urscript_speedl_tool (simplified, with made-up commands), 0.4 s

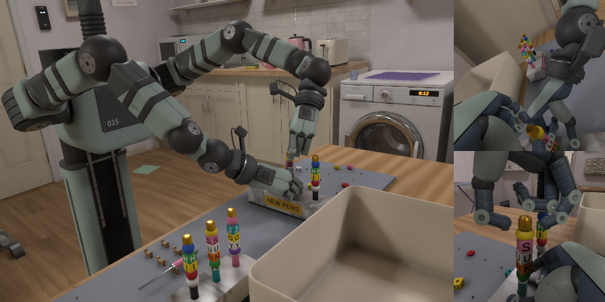R 117 344 724, 46 67 59, 79 -1 -61, 18, tips 13 18 104, 13 61 105, 5 37 62, -8 34 55. L 116 271 719, -26 96 6, 18 -1 98, 16, tips 14 -19 91, 14 -59 92, 5 -37 62, -8 -34 56. Base. Camera 410, -3 32 95, 100 8 0

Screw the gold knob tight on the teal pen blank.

right: speedl(in_tool([0.000, 0.000, 0.000, 0.00, 0.00, 0.00]), a=5)
right: rq_move(199)
right: set_thumb([0.000, 0.000, 0.000])
right: set_index([0.000, 0.000, 0.000])
right: set_middle([0.000, 0.000, 0.000])
right: set_ring([0.000, 0.000, 0.000])
left: speedl(in_tool([0.001, -0.003, 0.000, 0.00, 0.00, 0.00]), a=5)
left: rq_move(204)
left: set_thumb([0.000, 0.000, 0.000])
left: set_index([0.000, 0.000, 0.000])
left: set_middle([0.000, 0.000, 0.000])
left: set_ring([0.000, 0.000, 0.000])
set_base([0.000, 0.000, 0.000])
